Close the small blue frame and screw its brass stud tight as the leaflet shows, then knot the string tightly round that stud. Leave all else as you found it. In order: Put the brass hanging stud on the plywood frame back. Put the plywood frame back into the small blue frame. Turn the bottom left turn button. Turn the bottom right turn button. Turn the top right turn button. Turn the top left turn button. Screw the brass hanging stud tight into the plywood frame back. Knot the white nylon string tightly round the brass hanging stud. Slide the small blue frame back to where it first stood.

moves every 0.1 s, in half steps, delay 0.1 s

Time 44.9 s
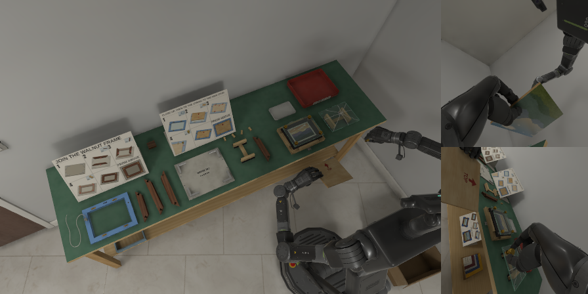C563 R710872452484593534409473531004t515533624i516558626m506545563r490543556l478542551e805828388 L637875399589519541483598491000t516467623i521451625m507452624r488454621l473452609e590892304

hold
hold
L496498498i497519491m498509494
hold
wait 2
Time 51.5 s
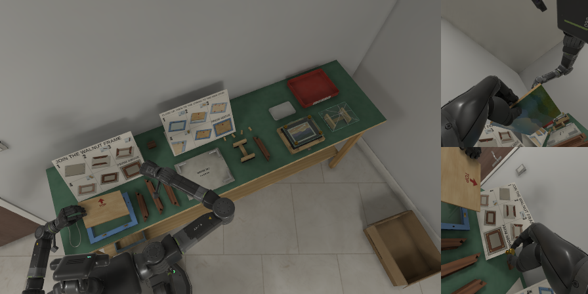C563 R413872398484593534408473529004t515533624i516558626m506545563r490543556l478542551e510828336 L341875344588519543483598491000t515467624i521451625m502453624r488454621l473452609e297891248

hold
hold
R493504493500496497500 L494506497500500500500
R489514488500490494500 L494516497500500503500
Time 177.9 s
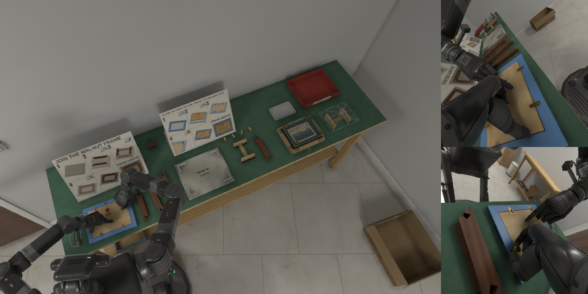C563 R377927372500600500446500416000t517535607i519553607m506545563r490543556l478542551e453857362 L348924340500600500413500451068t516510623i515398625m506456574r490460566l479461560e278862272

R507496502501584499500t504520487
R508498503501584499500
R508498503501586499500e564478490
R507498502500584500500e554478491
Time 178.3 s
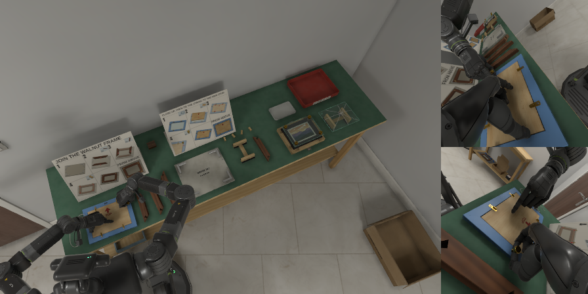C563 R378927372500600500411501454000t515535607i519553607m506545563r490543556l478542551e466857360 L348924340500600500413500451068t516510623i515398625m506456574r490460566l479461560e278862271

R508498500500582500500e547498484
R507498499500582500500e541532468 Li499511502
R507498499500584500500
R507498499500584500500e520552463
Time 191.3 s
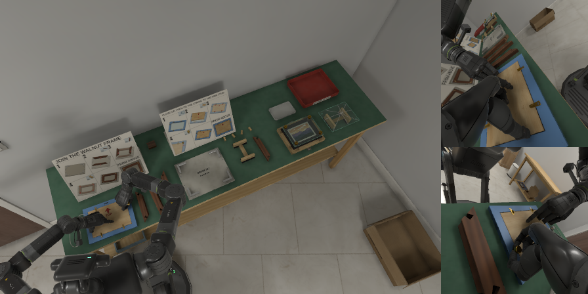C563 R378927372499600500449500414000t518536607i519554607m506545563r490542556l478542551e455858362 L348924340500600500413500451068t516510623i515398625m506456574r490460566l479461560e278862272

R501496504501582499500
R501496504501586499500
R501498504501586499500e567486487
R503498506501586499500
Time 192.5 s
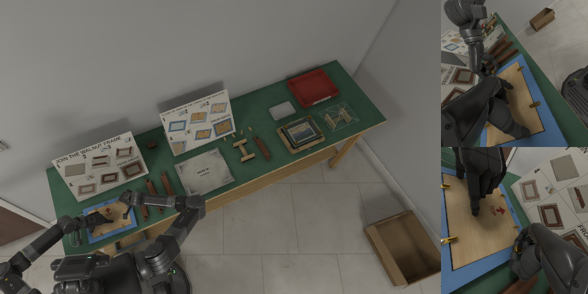C563 R379927372501600499413501550000t517536607i519554607m506545563r490542556l478542551e477867350 L348924340500600500413500451068t516510623i515398625m506456574r490460566l479461560e278862272

R504496502500588500500
R504498502500588500500
R504498502501586499500
R506498500501586499500
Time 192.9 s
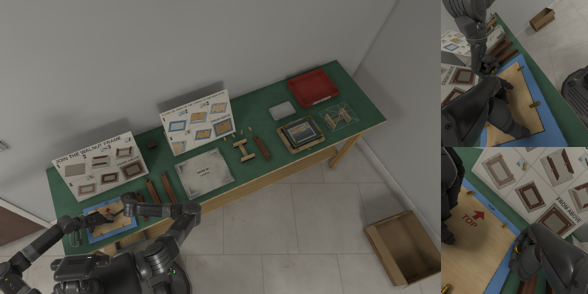C563 R379927372500600500459500591000t516536607i519554607m506545563r490543556l478542551e467880344 L348924340500600500413500451068t516510623i515398625m506456574r490460566l479461560e278862272

R506498500499586499500
R504496499499582499500e427534480
R504496499500556500500
hold
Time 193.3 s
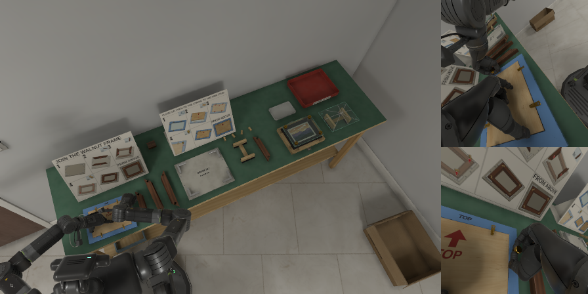C563 R379927372500600499506501600000t516536607i519554607m506545563r490543556l478542551e457886340 L348924340500600500413500451068t516510623i515398625m506456574r490460566l479461560e278862272

hold
Rt504520485i503484492
hold
Li497511502
Rt505521484i503484491
hold
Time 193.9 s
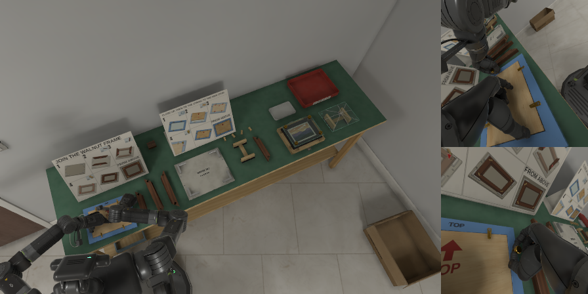C563 R380927372500600500517500599000t517536607i519553608m506545563r490543556l478542551e454887340 L348924340500600500413500451068t516510623i515398625m506456574r490460566l479461560e279862272

R500500500500500500500
Li498511502
hold
hold
R499500501500500500500
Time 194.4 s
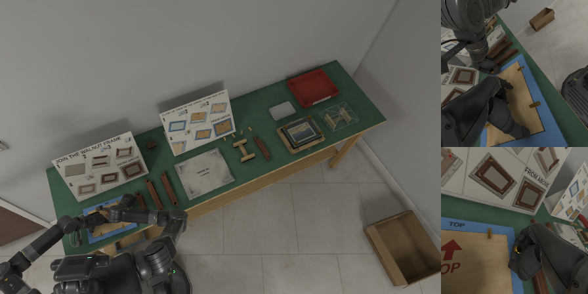C563 R380927372501600501516499599000t517536607i519554607m506545563r490543556l478542551e454887340 L348924340500600500413500451068t515510623i515398625m506456574r490460566l479461560e279862272

hold
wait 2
R499500501500500500500
hold
hold
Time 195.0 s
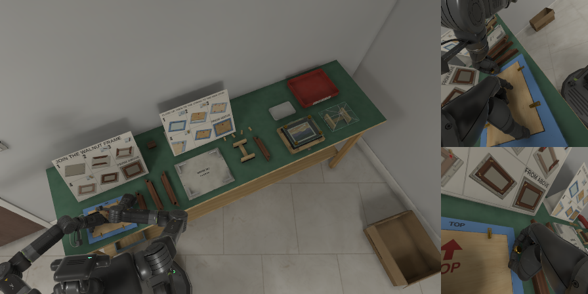C563 R380927372501600501516498599000t517536607i519554607m506545563r490543556l478542551e454887340 L348924340500600500413500451068t515510623i515398625m506456574r490460566l479461560e279862272

Li499511502
hold
Rt503513492i502491496
Rt500501500i500499500
Rt499499500i498501500
Rt499498500i497502501
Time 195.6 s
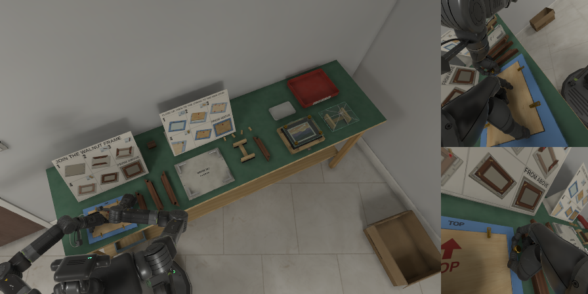C563 R380927372501600502516498599000t517535608i521553607m506545563r490543556l478542551e454887340 L348924340500600500413500451068t515510623i515398624m506456574r490460566l479461560e278862271

Rt500498499i499502500
Rt500498499i499504500
Rt500493499i498511500m500499504r500499502l500499502
Rt501493501i498513501m500500506r500498506l501498505
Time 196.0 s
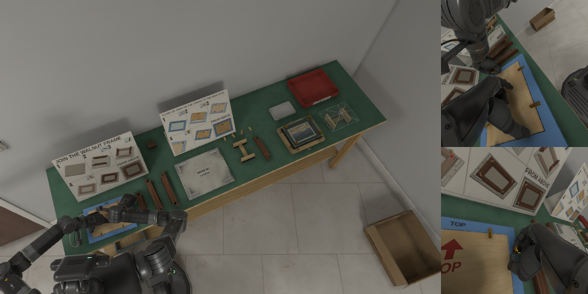C563 R379927372501600501516499599002t517533607i519555607m506545563r490543556l478542551e454887340 L348924340500600500413500451068t515510623i515398624m506456574r490460566l479461560e278862272

Rt501498500i498511501m500500506r500499504l500499504
Ri499502500m500500506r500497504
R500500503497482500500t500502499i500498500m500499505r500498504l500500502
R500498503496442501500m500500503
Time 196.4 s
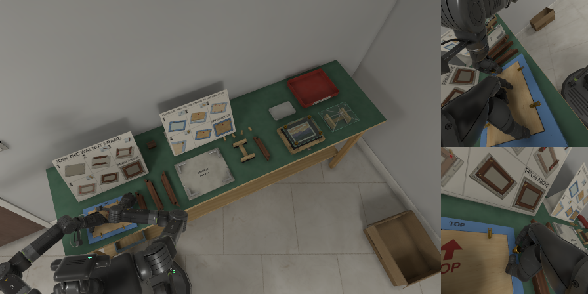C563 R379927372501600501516499599013t518528607i517568608m506544570r490541561l478540555e454887340 L348924340500600500413500451068t515510623i515398624m506456574r490460566l479461560e278862271

R501500504497404500500i500498500m500500503
R500500503497384500500m500500504r500501501l500500502e601434533
R499502501499380501500r500501501
R496502501499380501500m499500504
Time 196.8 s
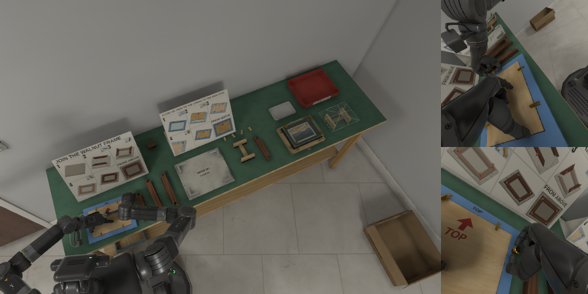C563 R380927372501600500455501589010t518529607i517565608m506543574r490540565l478540558e471876345 L348924340500600500413500451068t515510623i515398624m506456574r490460566l479461560e278862271

R496502501499386501500m499501503r500500501l501500501e546420539
R494502500499396501500
R494502500499408501500
R497502500499416501500m500501502l500499501
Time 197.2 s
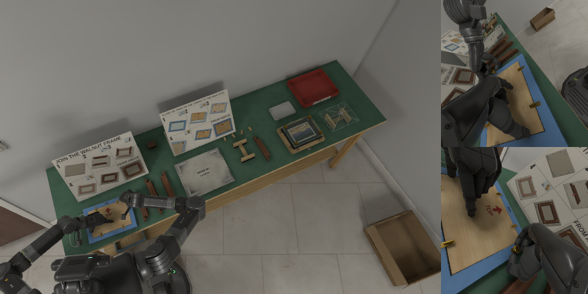C563 R380927372501600500410501543010t518529607i517565608m506543575r490540566l479540559e477865351 L348924340500600500413500451068t515510623i515398624m506456574r490460566l479461560e278862271

R497502500499416501500
R497502500500418500500
R496500498500412500500
R494500497499404499500m501501501
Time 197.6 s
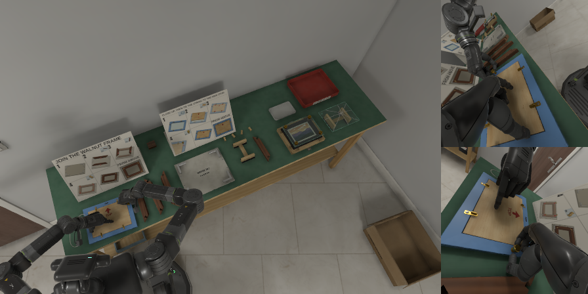C563 R379927373501600501401501489010t517529607i517565608m506544575r490540566l479539560e474858356 L348924340500600500413500451068t515510623i515398624m506456574r490460566l479461560e278862271

R496500496497394500500
R496500496499388501500e407502523
R497500497499404501500m500500501
R499500499500442500500
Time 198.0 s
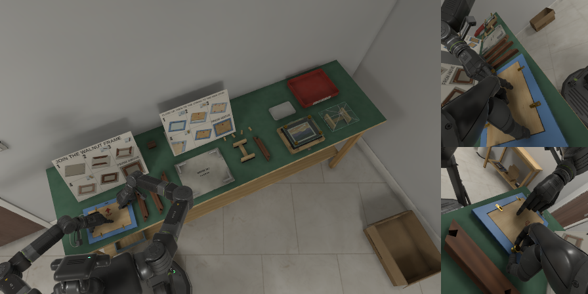C563 R378927372500600500436500423010t517529607i517565608m507544575r490540566l479539560e455859361 L348924340500600500413500451068t516510623i515398624m506456574r490460566l479461560e278862271

hold
R501500501501496499500
Rm499499500
hold
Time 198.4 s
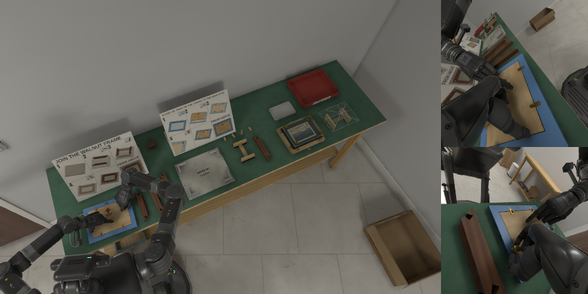C563 R378927372500600500450500413010t517529607i517565608m507544576r490540566l479539560e453859362 L348924340500600500413500451068t516510623i515398624m506456574r490460566l479461560e278862271

Rm499499499
hold
hold
Rm500500499
hold
Rm501500499
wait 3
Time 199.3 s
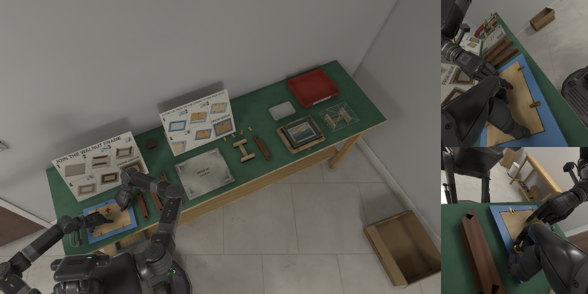C563 R379927372500600500450501413010t517529607i518565608m507544573r490540566l479539560e453859362 L348924340500600500413500451068t516510623i515398624m506456574r490460566l479461560e278862271

R500500500t500505500i501496500m500500501
R501502499i501495500
Ri501495500
R501502499t500498500i500495500
Ri500499500
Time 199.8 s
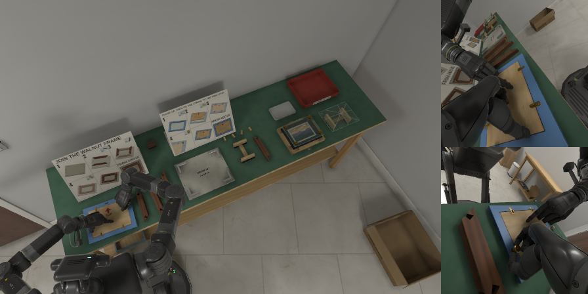C563 R379927372500600500450501413005t517532607i518559608m507544574r490540566l479539560e453859362 L348924340500600500413500451068t516510623i515398624m506456574r490460566l479461560e278862271

Rt501505497i501494497m500500499r500500499l500500499
Rt501513493i502488492m500500497r500500497l501500497
Rt502517490i503484489m500500497
Rt502516491i503486490m500500497r500500497l501501497
Rt502517491i503486491m500500497r500500497l501500497
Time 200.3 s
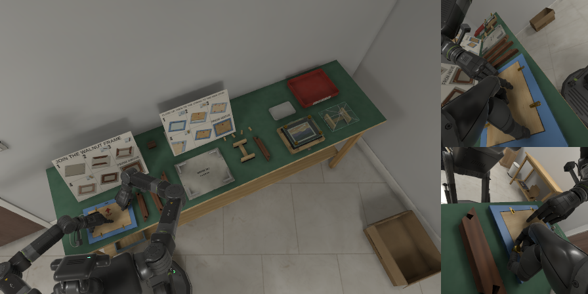C563 R379927372501600501450501413000t518534605i519555606m507544570r490540564l479539557e453859362 L348924340500600500413500451068t516510623i515398624m506456574r490460566l479461560e278862271

Rt502517491m500500497r500500497l500500498
Ri503486492m500500497r500500497l500500498
Rt502517490m500500497r500500497l500500498
hold
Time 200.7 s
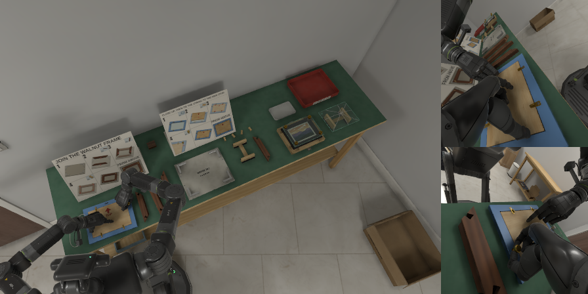C563 R379927372500600500450500413000t518536606i519554606m507544566r491540560l479539554e453859362 L348924340500600500413500451068t516510623i516398624m506456574r490460566l479461560e278862271

Ri503485492m500501497r499501498l500501498
hold
Rt502518489
Rt502518488i503485491r500501499l500501499
